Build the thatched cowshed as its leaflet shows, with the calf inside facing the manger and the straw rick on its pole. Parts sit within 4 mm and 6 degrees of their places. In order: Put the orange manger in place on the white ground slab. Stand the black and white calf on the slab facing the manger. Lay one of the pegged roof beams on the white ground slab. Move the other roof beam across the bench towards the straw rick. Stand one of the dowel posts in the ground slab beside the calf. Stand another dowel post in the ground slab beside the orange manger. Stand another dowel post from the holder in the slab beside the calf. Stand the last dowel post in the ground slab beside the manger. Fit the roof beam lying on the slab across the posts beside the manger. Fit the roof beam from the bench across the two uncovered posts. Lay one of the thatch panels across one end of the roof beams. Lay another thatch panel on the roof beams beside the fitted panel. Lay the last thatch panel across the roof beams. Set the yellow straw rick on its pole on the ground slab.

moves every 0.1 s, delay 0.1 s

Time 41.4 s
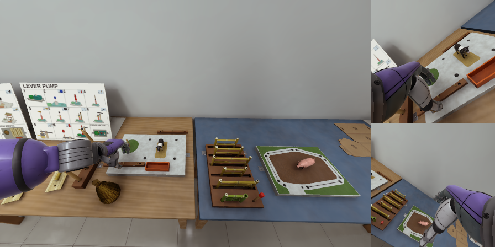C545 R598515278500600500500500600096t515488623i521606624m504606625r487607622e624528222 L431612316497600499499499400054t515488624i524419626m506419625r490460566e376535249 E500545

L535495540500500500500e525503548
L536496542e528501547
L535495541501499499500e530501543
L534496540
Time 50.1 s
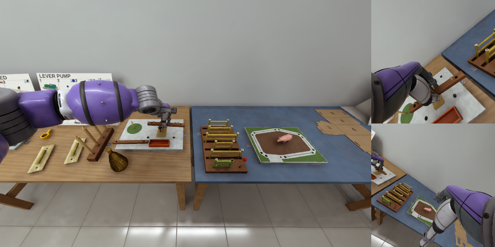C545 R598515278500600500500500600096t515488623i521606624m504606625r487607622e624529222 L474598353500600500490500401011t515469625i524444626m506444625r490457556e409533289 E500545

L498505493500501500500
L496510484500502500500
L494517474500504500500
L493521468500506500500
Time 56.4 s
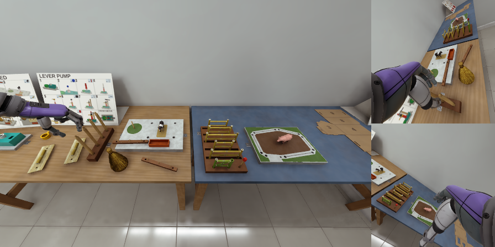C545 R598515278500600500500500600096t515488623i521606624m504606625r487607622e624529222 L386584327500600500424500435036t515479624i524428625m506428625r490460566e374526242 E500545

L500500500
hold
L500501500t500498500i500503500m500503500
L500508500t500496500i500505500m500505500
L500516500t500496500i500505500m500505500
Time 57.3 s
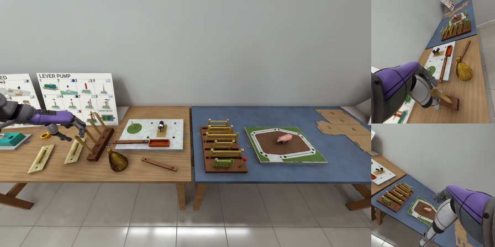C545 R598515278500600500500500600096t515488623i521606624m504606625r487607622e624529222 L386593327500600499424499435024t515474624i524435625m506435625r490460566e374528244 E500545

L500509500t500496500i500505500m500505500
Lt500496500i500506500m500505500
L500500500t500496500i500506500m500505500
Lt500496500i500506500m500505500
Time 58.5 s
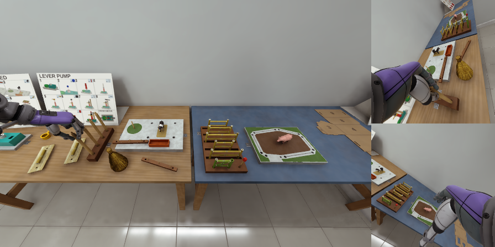C545 R598515278500600500500500600096t515488623i521606624m504606625r487607622e624529222 L386593327500600500424499435004t515465624i524446625m506445625r490460563e374527243 E500545

L535481520i499505498r500500497e505492516
L545487525r500499497e508491524
L545490526t500491497
L547491526r500499498
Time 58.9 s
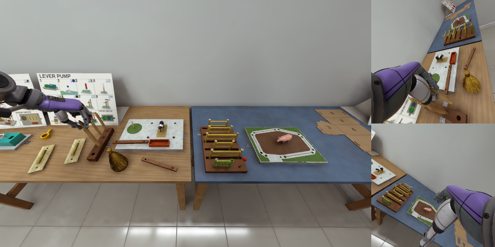C545 R598515278500600500500500600096t515488623i521606624m504606625r487607622e624529222 L399582334500600499424499435004t515465624i524447625m506446625r490460559e376524249 E500545

L546491526r500499498
L547490526501500500500
L547491526m500505498r500499499e518491530
L547491526r500499499e521489531
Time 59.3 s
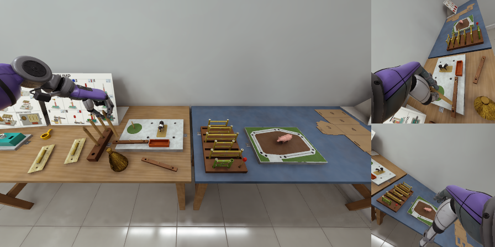C545 R598515278500600500500500600096t515488623i521606624m504606625r487607622e624529222 L415579344499600499424499436004t515465624i524447625m506445625r490458557e381522261 E500545

L546490526t501491497e524489532
L546490526t501490497
L546490526
L546491526i498505498
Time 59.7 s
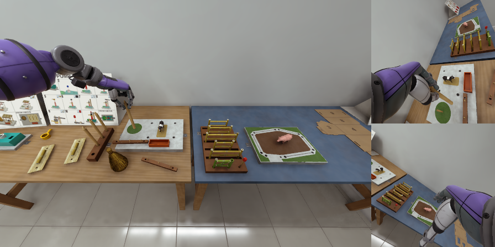C545 R598515278500600500500500600096t515488623i521606624m504606625r487607622e624529222 L437574356499600500424499435004t515465624i524447625m507445625r490457556e391518274 E500545

L545491526m499506497
L545491525e537495528
L547492525i499506498e541495527
L547496526e544498524
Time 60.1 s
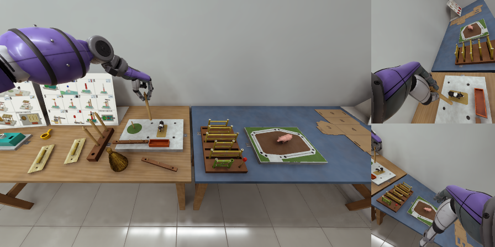C545 R598515278500600500500500600096t515488623i521606624m504606625r487607622e624529222 L456570366500600499424499436004t515465624i523446625m506446625r490457555e405516286 E500545

L546502526e547505523
L541515523501500500500e545513520
L535528519e541520516
L523538513e530524510
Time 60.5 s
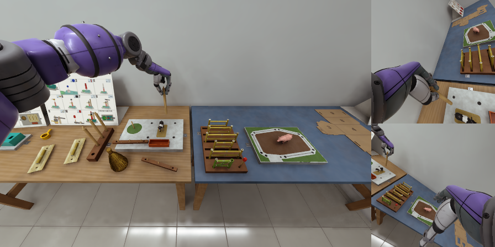C545 R598515278500600500500500600096t515488623i521606624m504606625r487607622e624529222 L474571377500600499424499436004t515465624i524447625m506446625r490457555e425518296 E500545

L513541508e520525506
L505535504e511520502
L501524502
L500511501
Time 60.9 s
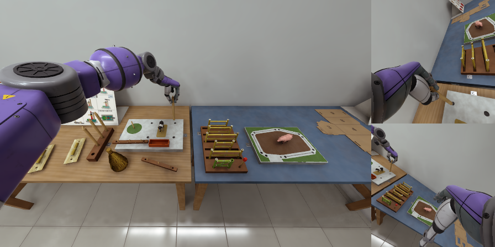C545 R598515278500600500500500600096t515488623i521606624m504606625r487607622e624529222 L481586381500600500424499436004t515465624i524447625m506446625r490457555e435528299 E500545

L500505500
L500500500
hold
L499501500
L500504500501500498500
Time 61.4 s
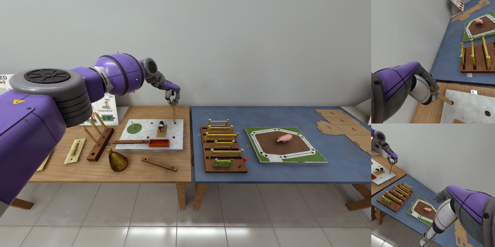C545 R598515278500600500500500600096t515488623i521606624m504606625r487607622e624529222 L481590381500600500424500436004t515465624i524447625m506446625r490457555e435530300 E500545

L500509500501500497500
L500510500
L500510500
L501510500
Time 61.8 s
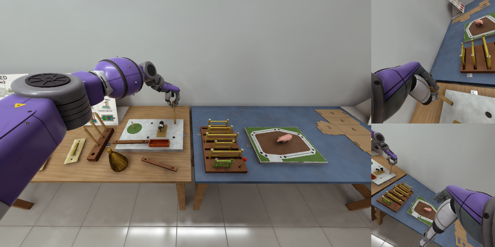C545 R598515278500600500500500600096t515488623i521606624m504606625r487607622e624529222 L481592381502600501424502435004t515465624i524447625m506446625r490457555e434532299 E500545

L500511500
L500511500
L500511500
L500507500
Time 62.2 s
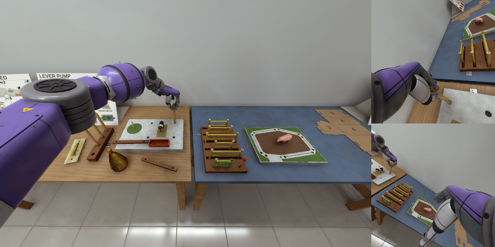C545 R598515278500600500500500600096t515488623i521606624m504606625r487607622e624529222 L481597381502600501424502436004t515465624i524447625m506446625r490457555e435535299 E500545

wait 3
Lt500495499i499502499m500502499
Lt500501500i500500501m500501500
Li500499500m500499500
Lt500501500i500499500m500498500
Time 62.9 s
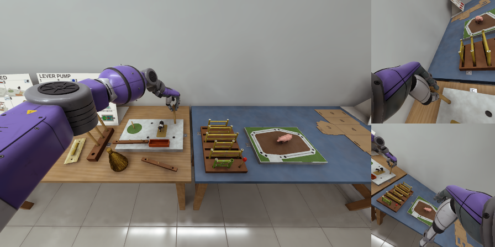C545 R598515278500600500500500600096t515488623i521606624m504606625r487607622e624529222 L481598381502600501424503436006t515466624i524446626m506446625r490457555e436536299 E500545

Lt500501500i500497500m500497500
Lt500502500i500497500m500497500
Lt500509500i500487499m500489500r500501504
Lt500513500i500484499m500485500r500503506
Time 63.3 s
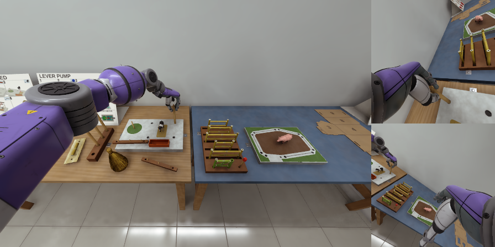C545 R598515278500600500500500600096t515488623i521606624m504606625r487607622e624529222 L481599381502600501424502436011t515468624i524443626m506442625r490457556e436536299 E500545

Lt500510500r500503507
Lt500504500r500501506
hold
Lr500499503
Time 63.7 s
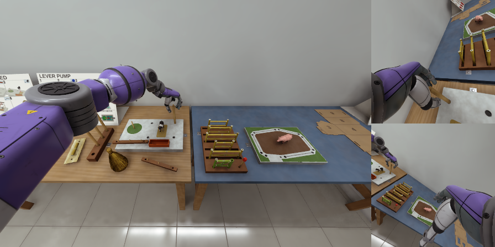C545 R598515278500600500500500600096t515488623i521606624m504606625r487607622e624529222 L481599381502600501424502436036t515479624i524428625m506428625r490460564e436536299 E500545

L500494500
L500484500r500500501
L500474500
L499467500
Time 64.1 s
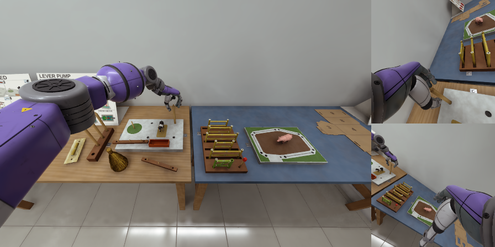C545 R598515278500600500500500600096t515488623i521606624m504606625r487607622e624529222 L481595381502600501424502436036t515479624i524428625m506428625r490460566e435534299 E500545

L490469495e482477497
L473476489
L458486483
L451494479499500500500
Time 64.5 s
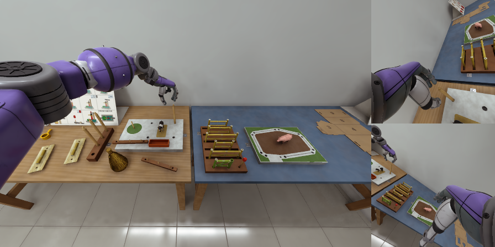C545 R598515278500600500500500600096t515488623i521606624m504606625r487607622e624529222 L476584379502600502424502435036t515479624i524428625m506428625r490460566e427526298 E500545

L449499478e454494478
L448500477e457496476
L448500477e460498474
L449499478e465500475
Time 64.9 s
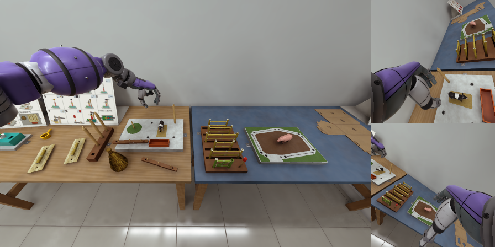C545 R598515278500600500500500600096t515488623i521606624m504606625r487607622e624529222 L453582369502600501424502435036t515479624i524428625m506428625r490460566e407523289 E500545

L448501478499500501500e468501474
L447499478e470502473
L448500477e473503473
L448501477e476503474
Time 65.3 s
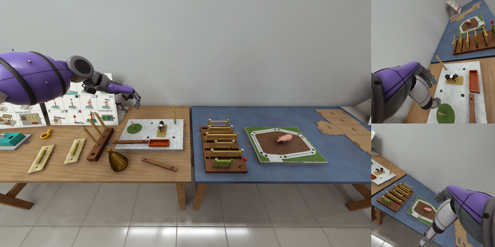C545 R598515278500600500500500600096t515488623i521606624m504606625r487607622e624529222 L435582361501600501424501435036t515479624i524428625m506428625r490460566e394523277 E500545

L449500478e479503474
L448500478e481503474
L449500478499501501500e485502477
L447500478
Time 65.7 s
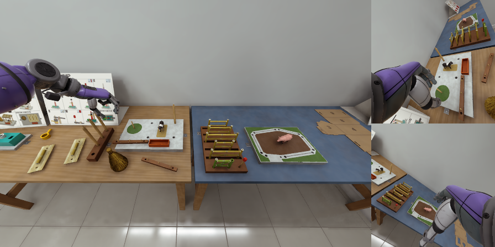C545 R598515278500600500500500600096t515488623i521606624m504606625r487607622e624529222 L411582350501600501424501435036t515479624i524428625m506428625r490460566e384524266 E500545

L450500479
L452500480
L462503483
L476508489
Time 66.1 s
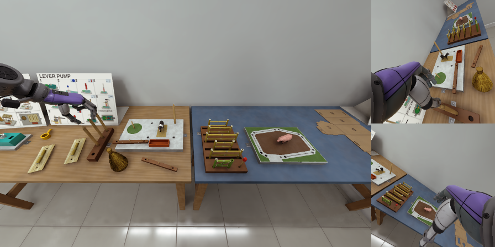C545 R598515278500600500500500600096t515488623i521606624m504606625r487607622e624529222 L391582342500600500423501436036t515479624i524428625m506428625r490460566e379526257 E500545

L488510495
L496507499
hold
L500500500
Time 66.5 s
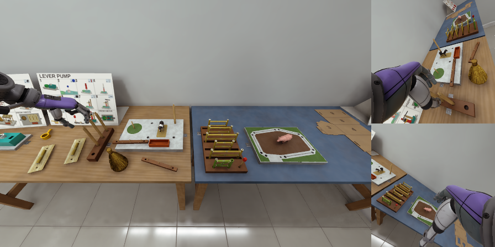C545 R598515278500600500500500600096t515488623i521606624m504606625r487607622e624529222 L386585339500600500423500436036t515479624i524428625m506428625r490460566e379527255 E500545

hold
L500504500t500496500i500504500m500505500
L500511500
L501519500499499500500t500496500i500504500
L500524500t500497500i500504500m500505500
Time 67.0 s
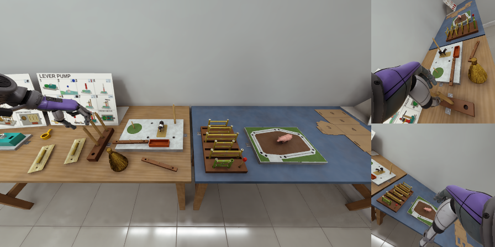C545 R598515278500600500500500600096t515488623i521606624m504606625r487607622e624529222 L386588339500600500423500436029t515476624i524431625m506432625r490460566e379528256 E500545

L500524500500500501500t500497500i500504500e502505504
L500520500t500497500i500504500m500505500e502502503
L500512501t500496500i500504500m500505500e502501502
L500506500500499500500t500496500i500504500m500505500e500502501
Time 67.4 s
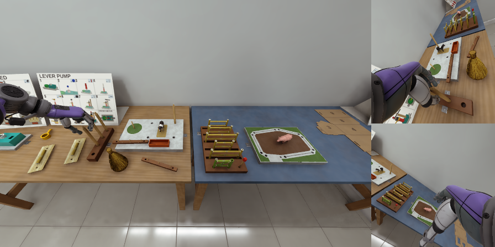C545 R598515278500600500500500600096t515488623i521606624m504606625r487607622e624529222 L386597340500600499424499436021t515472624i524436625m506437625r490460566e380530257 E500545

Lt500496500i500504500m500505500
Lt500496500i500504500m500505500
Lt500496500i500504500m500505500
Lt500496500i500505500m500505500
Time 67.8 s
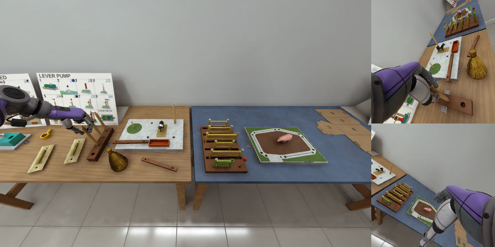C545 R598515278500600500500500600096t515488623i521606624m504606625r487607622e624529222 L386597339500600499424499435010t515467624i524441625m506444625r490460566e380530257 E500545

Lt500496500i500505500m500505500
L500495500t499500500i499500500m500501500
L500486500t500495498i499502499m500501499r500500499
L502476501t501489496i499504498m500503497r500500497
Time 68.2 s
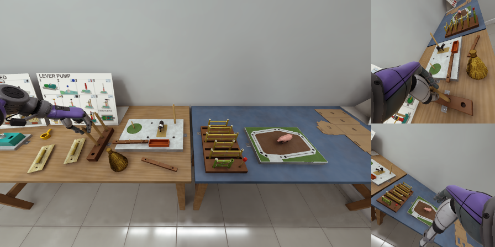C545 R598515278500600500500500600096t515488623i521606624m504606625r487607622e624529222 L386596339499600499424499435006t515466625i524443626m506447626r490460566e380530257 E500545

L504469501t501491497m500503498
L514469502i499505498m500503498r500500497
L531475504i498506498m500502499r500500497
L545483506
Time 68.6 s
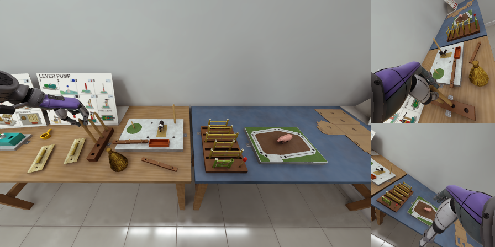C545 R598515278500600500500500600096t515488623i521606624m504606625r487607622e624529222 L390584340499600500424499435003t515463623i524443625m506449624r490460562e379527255 E500545

L551487508r500500497e503492506
L552489508e505491509
L551490507500501499500t501491498i499507498r500499497e506493511
L552490507t501493498i499506498m500501500e508493514
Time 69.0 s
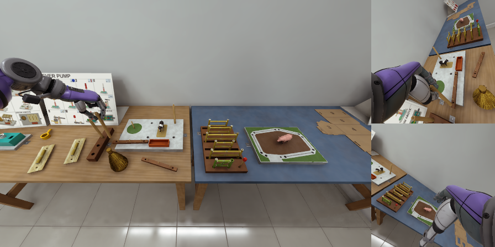C545 R598515278500600500500500600096t515488623i521606624m504606625r487607622e624529222 L408580343499600499424499435003t515463623i524443625m506449624r490460559e379524257 E500545

L551491507r500499498e510492517
L551489508r500499498
L552490507
L551489507501500500500
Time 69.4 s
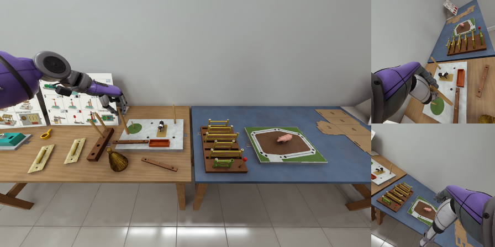C545 R598515278500600500500500600096t515488623i521606624m504606625r487607622e624529222 L432575346500600499424499436003t515463624i524443626m506448624r490458556e384520264 E500545

L552489507
L551490508e520488522
L551490508e524488525
L553492507e527487525
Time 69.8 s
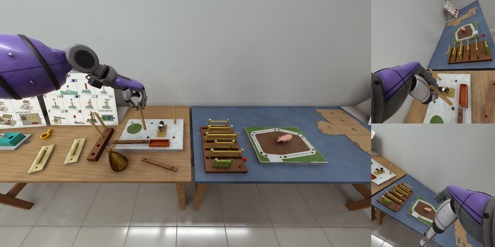C545 R598515278500600500500500600096t515488623i521606624m504606625r487607622e624529222 L453571349500600500424500436003t515463624i524443626m506448624r490458556e391517273 E500545

L552498507
L548507507
L544523506
L533533505t501492497i498507497r500499500e523510518
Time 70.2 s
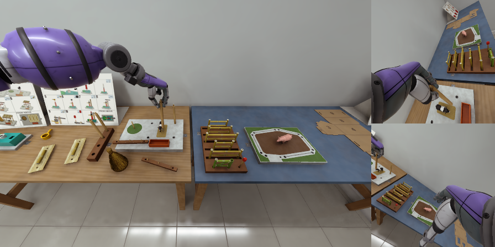C545 R598516278500600500500500600096t515488623i521606624m504606625r487607622e624529222 L473572353500600500423499436003t515463624i524443626m506448624r490458556e402514284 E500545

L521540503t502491497i498508497m500502499e516515513
L509537501t502490497i498509497m500503499e508515507
L503529500e505511504
L501517500e502508502
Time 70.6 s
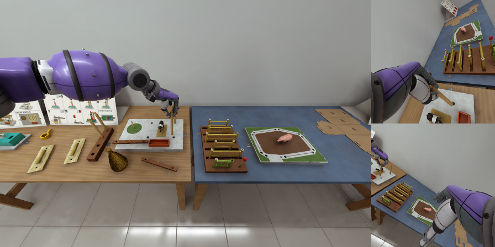C545 R598515278500600500500500600096t515488623i521606624m504606625r487607622e624529222 L481586353500600500423500436002t515463624i524443625m506449624r490457556e410519290 E500545

L500508500e500504500
hold
hold
hold
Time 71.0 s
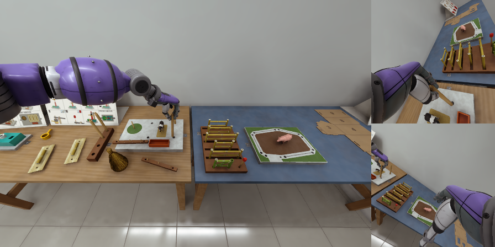C545 R598515278500600500500500600096t515488623i521606624m504606625r487607622e624529222 L481590354500600500423500436002t515463624i524443626m506449624r490457556e410521290 E500545

hold
hold
L500499501
hold
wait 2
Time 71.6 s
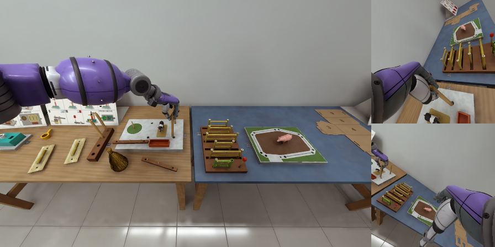C545 R598515278500600500500500600096t515488623i521606624m504606625r487607622e624529222 L481590354500600500424500436002t515463624i524443626m506449624r490457556e410521290 E500545

L499502500501500498500
L498504500501500496500
L497506500500500496500
L498506500500500496500
L499507500
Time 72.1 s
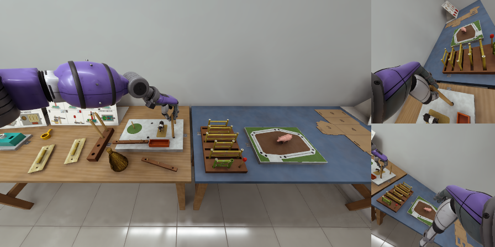C545 R598515278500600500500500600096t515488623i521606624m504606625r487607622e624529222 L481591354504600501424503436002t515463624i524443626m506449624r490457556e409523289 E500545

L499508500
L500510500
L500511500
L500511500m500501500
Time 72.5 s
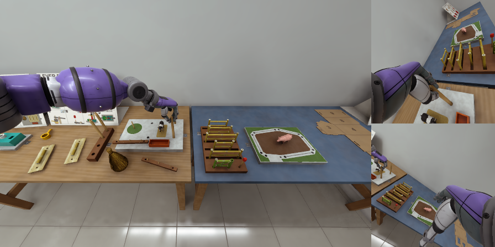C545 R598515278500600500500500600096t515488623i521606624m504606625r487607622e624529222 L481594354506600501424505436002t515463624i524443626m506449624r490457556e408526289 E500545

L500511500
hold
L500503500
hold
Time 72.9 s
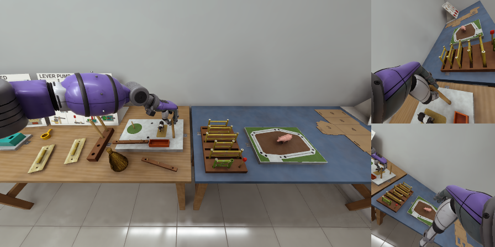C545 R598515278500600500500500600096t515488623i521606624m504606625r487607622e624529222 L481598354506600501424505436002t515463624i524443626m506449625r490457556e409528290 E500545

hold
Lt501495499i499505499
Lt500501500i500501500m500500501
Li500499500m500499500
Lt500501500i500498500m500498500
Lt500501500i500498500m500497500
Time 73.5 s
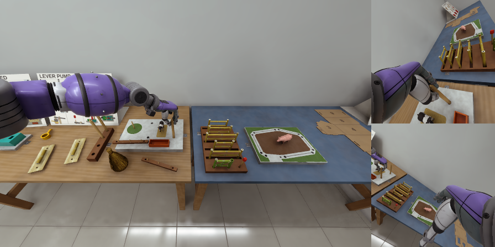C545 R598515278500600500500500600096t515488623i521606624m504606625r487607622e624529222 L481598354506600501424505436005t515465624i524442626m506449625r490457556e409528290 E500545

Lt500503500i500497500m500496500
Lt500509500i499492499m500486500r500502504
Lt500514500i499488499m500482500r500501505
Lt500511500r500501505
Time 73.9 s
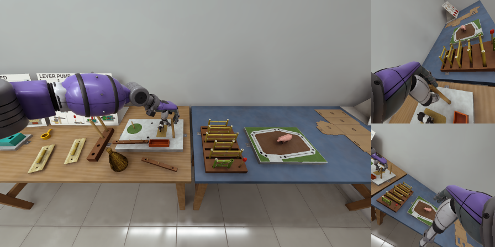C545 R598515278500600500500500600096t515488623i521606624m504606625r487607622e624529222 L481598354506600501424505436013t515468624i524438626m506443625r490457557e409528290 E500545

Lt500505500r500501505
Lr500501505
Lm500499500r500501504
L500495500
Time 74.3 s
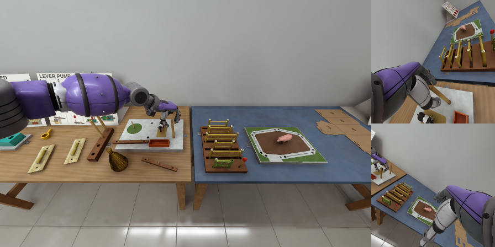C545 R598515278500600500500500600096t515488623i521606624m504606625r487607622e624529222 L481598354506600501424505436035t515478624i523428625m506428625r490459565e409528289 E500545

L500486500
L500476500e497486498
L500470499e496483497
L492470500e492484494
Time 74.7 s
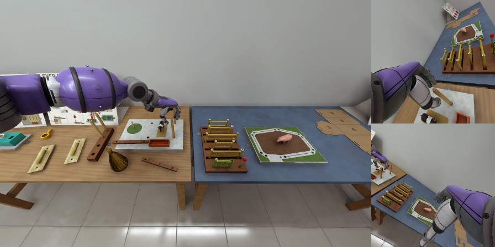C545 R598515278500600500500500600096t515488623i521606624m504606625r487607622e624529222 L481592354506600501424505436036t515478624i523428625m506428625r490460566e408525289 E500545

L477474500
L463482500
L453492499500500501500
L448499499
